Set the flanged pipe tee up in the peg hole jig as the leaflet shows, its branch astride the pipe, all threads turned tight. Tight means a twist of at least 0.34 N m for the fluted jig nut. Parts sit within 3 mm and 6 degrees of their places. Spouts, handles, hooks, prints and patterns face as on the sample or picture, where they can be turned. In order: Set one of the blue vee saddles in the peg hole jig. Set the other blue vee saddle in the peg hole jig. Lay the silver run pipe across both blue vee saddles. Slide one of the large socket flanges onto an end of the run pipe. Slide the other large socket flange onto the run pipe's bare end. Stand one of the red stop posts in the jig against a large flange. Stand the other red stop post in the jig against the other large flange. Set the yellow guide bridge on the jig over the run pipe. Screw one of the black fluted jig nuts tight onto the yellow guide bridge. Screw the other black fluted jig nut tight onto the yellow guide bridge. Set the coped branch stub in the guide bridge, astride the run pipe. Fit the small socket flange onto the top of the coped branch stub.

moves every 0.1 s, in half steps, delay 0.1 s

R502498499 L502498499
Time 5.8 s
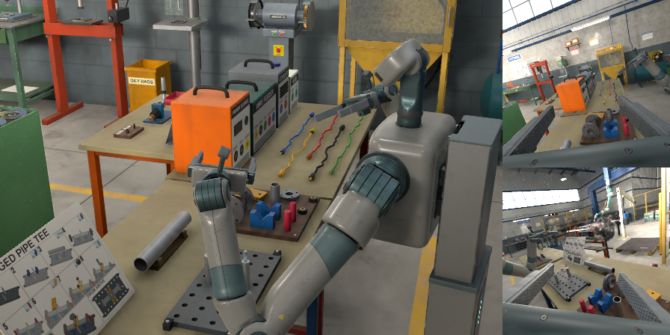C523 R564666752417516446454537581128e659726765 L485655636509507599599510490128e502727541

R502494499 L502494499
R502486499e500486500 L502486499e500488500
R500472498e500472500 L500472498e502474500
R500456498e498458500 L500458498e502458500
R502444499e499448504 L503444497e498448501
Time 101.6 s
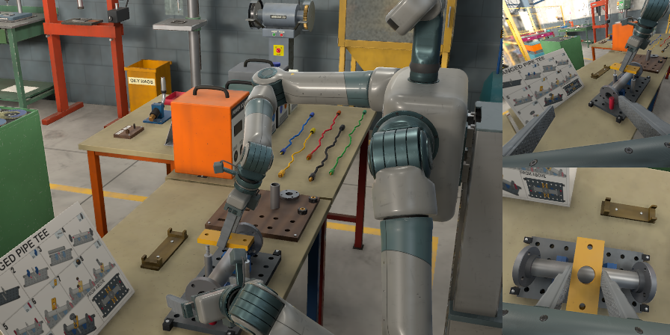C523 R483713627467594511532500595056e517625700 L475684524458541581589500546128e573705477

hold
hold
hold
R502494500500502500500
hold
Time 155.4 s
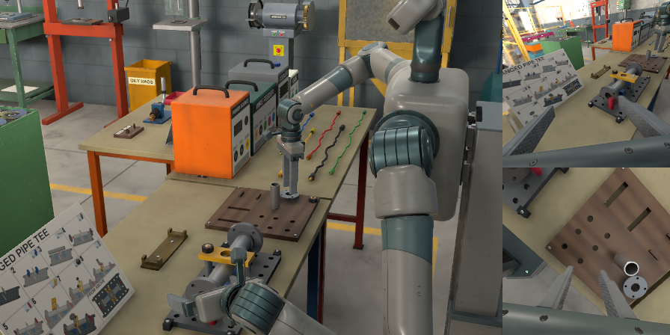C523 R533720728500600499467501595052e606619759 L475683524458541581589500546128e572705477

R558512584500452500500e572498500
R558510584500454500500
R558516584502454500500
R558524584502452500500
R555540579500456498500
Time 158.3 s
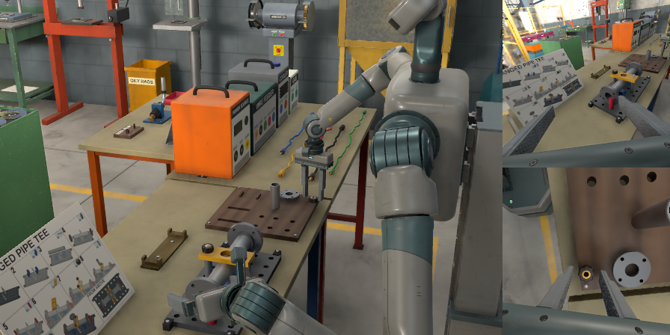C523 R555745761500600500416501555052e621624759 L475683524458541581589500546128e572705477

R502504499
hold
R500498498502500500460
R500498498502500500460
R500498498500500500460
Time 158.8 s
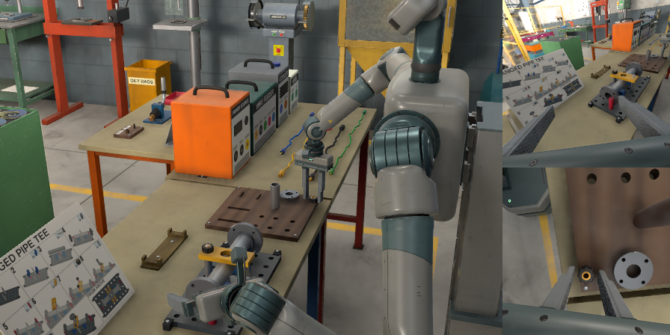C523 R555746761500600500416500555033e620624759 L476683524458541581589500546128e572705477

R502498499500500502490
R502498500500500502490
R502498499500500500490
hold
hold
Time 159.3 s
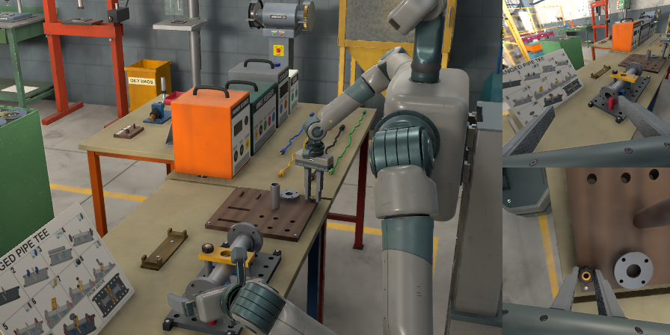C523 R555746761500600500416500555031e621624759 L476683524458541581589500546128e572705477

hold
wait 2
R500486498
R499470496
R492448480500492500500
R485432459500482500500
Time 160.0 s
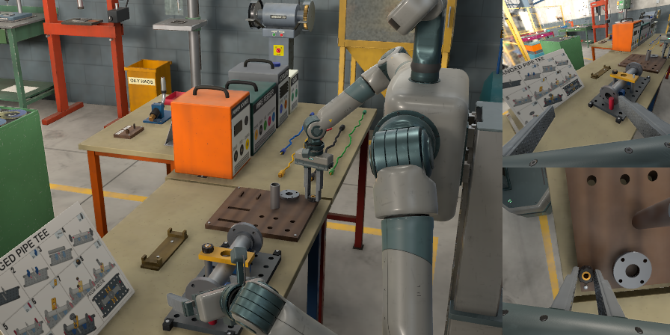C523 R555744760500600500416500555031e621624759 L475683524458541581589500546128e572705477

R473434432500470500500e500482502
R465444414500462500500e479484503
R459460402500456500500
R458470398500454500500
R458476398498454500500
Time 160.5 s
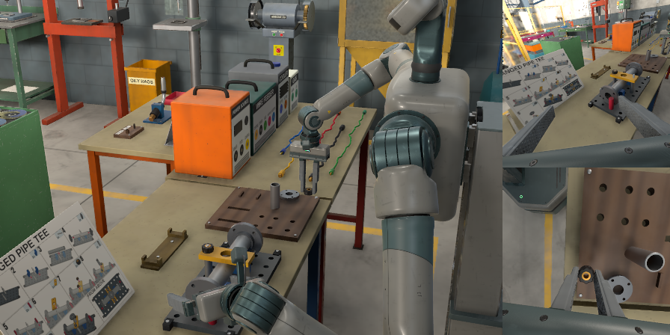C523 R548731744500600500405500532031e618621759 L476683524458541581589500546128e572705477

R458476398498454500500
R458476398498454500500
R458478398500454500500e413494496
R456478397500456500500e407494493
R456476397500456500500e404492490
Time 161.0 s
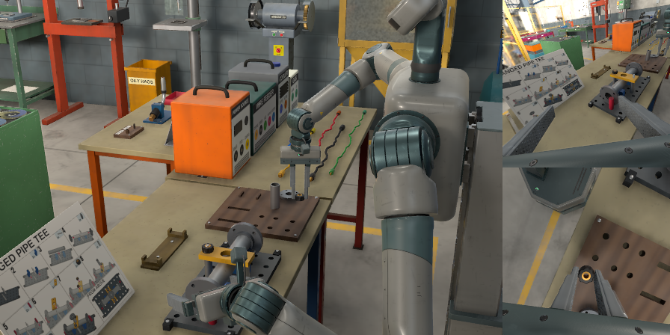C523 R538727722500600500400500497031e602620759 L476683524458541581589500546128e572705477

R458476398500454500500e403494485
R458476398498454500500e398490480
R458476400498454500500
R458478400498454500500
R460478398500454502500
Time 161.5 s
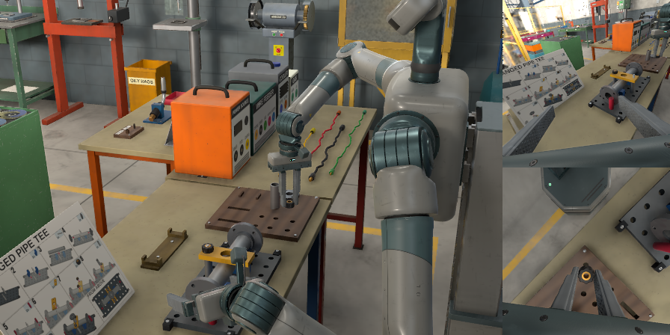C523 R530722701500600500406501466031e584619755 L475683524458541581589500546128e572705477

R458478398500454502500e393488458
R458476398500456500500
R458476400500456500500
R458476400498456500500
R458478400498454501500
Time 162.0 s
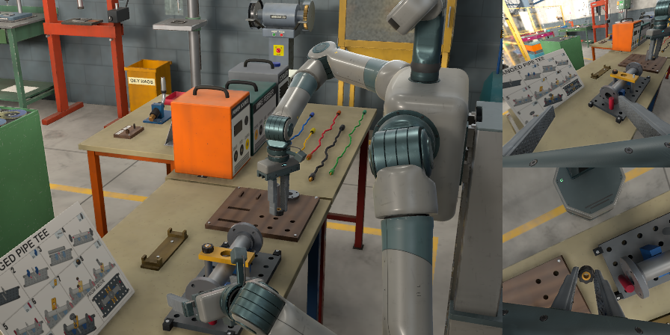C523 R519717677500600501426501433031e555616743 L475684524458541581589500546128e573705477

R460478400498454500500e403484430
R460478400500454500500
R458476400500454500500
R458476400500454502500
R458476400498454501500
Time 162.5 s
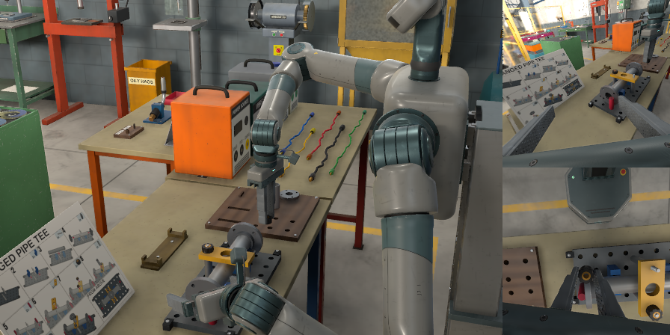C523 R509712654501600501454501411031e535613726 L475684524458541581589500546128e573704478

R460476400498454501500
R460480400500456500500e432488412
R459482402500456502500e437488409
R462496407500458500500e444500413
R467510420500462500500e456512426
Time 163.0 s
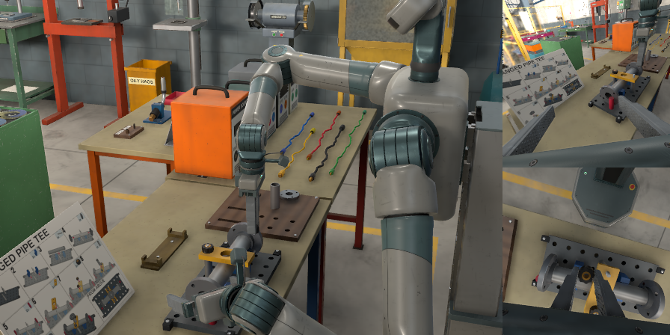C523 R500708632500600500487500401031e520611706 L475684524458541581589500546128e573705477

R480524446500474502500e470524446
R490528473e484522472
R499520494498496501500
R502510500
hold
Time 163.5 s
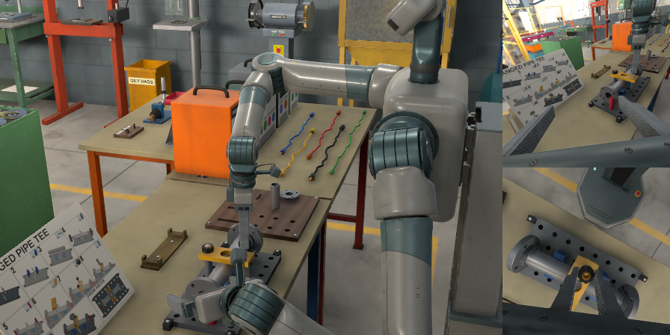C523 R496713622500600500502500400031e516615699 L475683524458541581589500546128e573705477

hold
hold
hold
R503498503
R505498505
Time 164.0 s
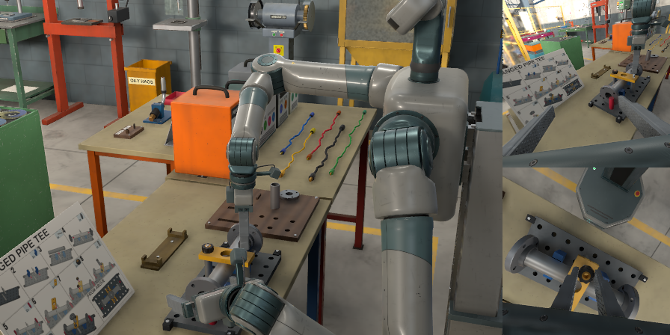C523 R496713622500600500502500400031e516615699 L475684524458541581589500546128e573705477

hold
hold
hold
R504500501
R504502501
R503506503
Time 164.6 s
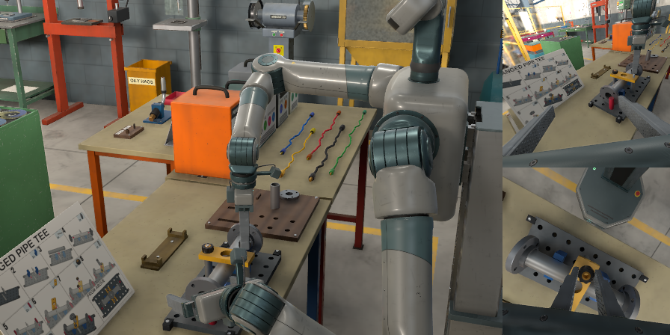C523 R496713623500600500502500400031e516615700 L475684524458541581589500546128e573705477

R503510503
R503512503
R502512500
R502512500
R502512500
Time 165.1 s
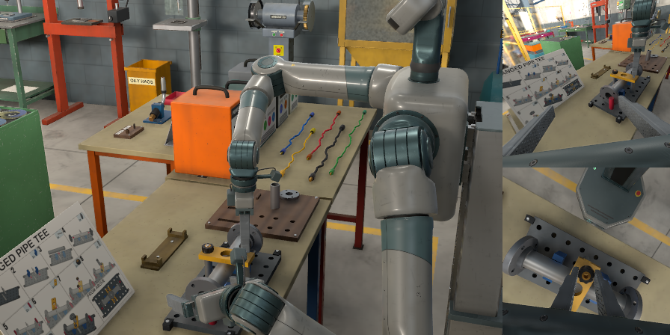C523 R496716623500600500502500400031e516617699 L475684524458541581589500546128e573705477

R503512503
R503510503
R504510501
R502510500
R502510500
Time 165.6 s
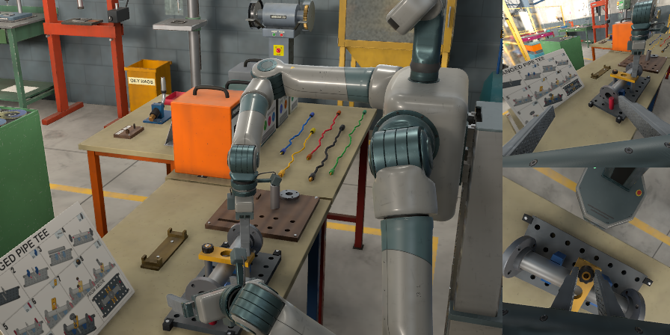C523 R496719623500600500502500400031e516619699 L475684524458541581589500546128e573705477

hold
hold
hold
hold
R502504500500542500500
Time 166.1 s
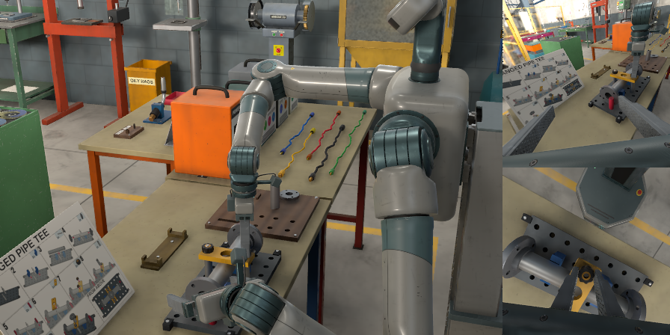C523 R496719623500600500502500400031e516619699 L475684524458541581589500546128e573705477

R501504502500586500500
R503504503500618500500e503518505
R503504503500626500500
R503504503500626500500
R503504503500628500500
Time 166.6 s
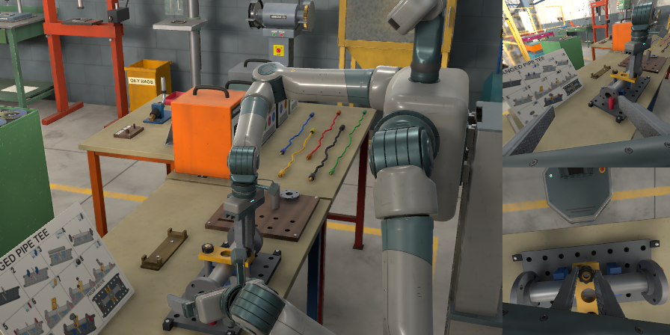C523 R496720623500600500438500421031e517622700 L475684524458541581589500546128e573705477

R503504503500628500500
R503504503500628500500
R503504503500628500500e505522505
R503504503500628500500
R503504503500628500500
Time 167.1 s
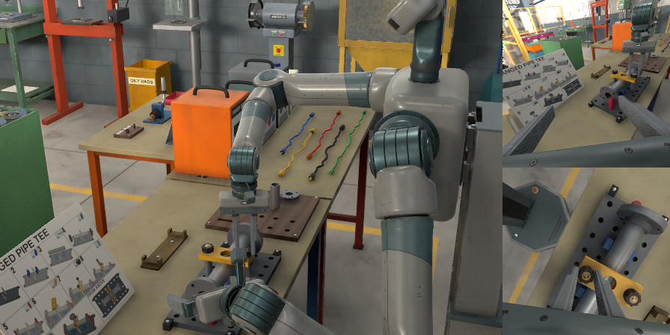C523 R496720623500600500400500506031e518627701 L475684524458541581589500546128e573705477

R503504503500628500500
R504504501500626500500
R506504501500626500500e506530501
R506504501500628500500
R506504501500628500500
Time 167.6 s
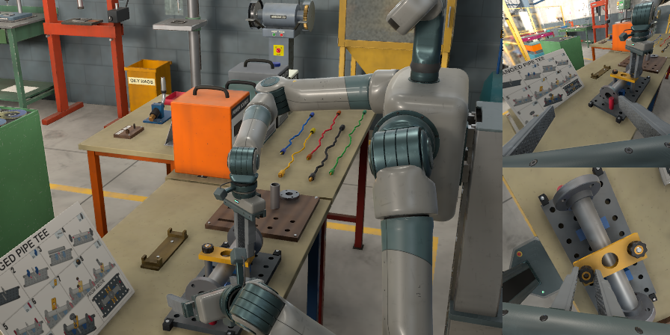C523 R496720623500600500448500586031e519632702 L475684524458541581589500546128e573705477

R506504501500628500500e507528504
R506504501500628500500
R504504501500628500500
R504504501500628500500
R504504501500626500500e508532500
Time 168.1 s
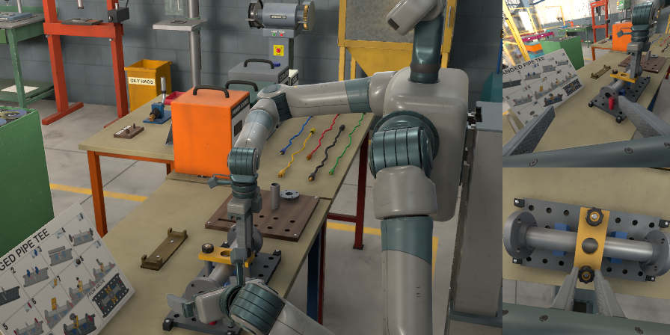C523 R496720623500600500542500591031e521638703 L475684524458541581589500546128e573705477

R504504501500620500500
R504504501500584500500
R504504501500544500500
hold
hold
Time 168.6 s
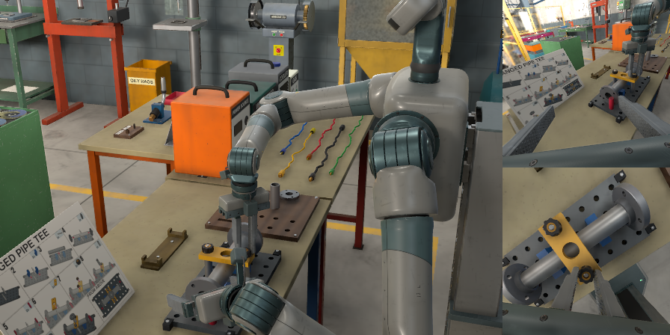C523 R496720623500600500588500547031e522644703 L475684524458541581589500546128e573705477

hold
R502498500
hold
hold
hold
R502498500500500500512
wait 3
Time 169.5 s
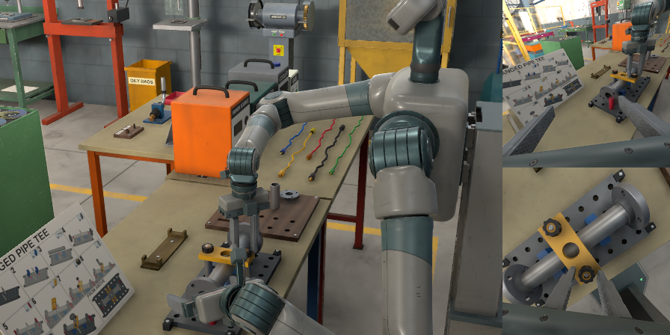C523 R496720623500600500589500546043e522644703 L475684524458541581589500546128e573705477

R503500503500498500500
R503500503500464500500
R504502501500418500500
R504502501500384500500
R504502499498370500500
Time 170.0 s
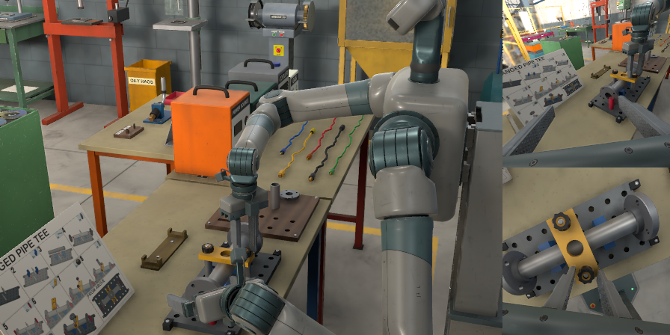C523 R496720623500600500564500577043e522642703 L475684524458541581589500546128e573705477

R504500501498366500500e490466498
R502498500498366500500
R501498502500366500500
R503498503500366500500
R502498500500366500500
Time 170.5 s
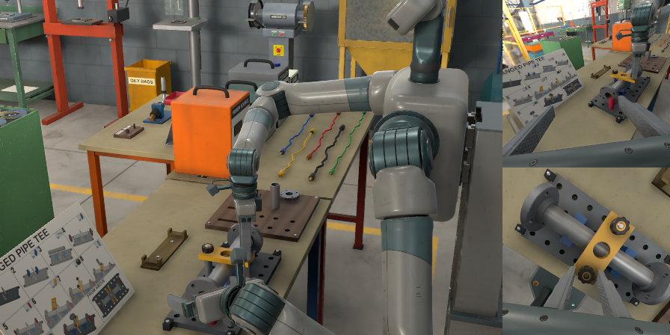C523 R496721623501600500478500598043e520636703 L475684524458541581589500546128e573705477

R502498500500364500500e491470494
R502498500498366500500
R502498500498366500500
R504498501498366500500e493472494
R503498503500366500500
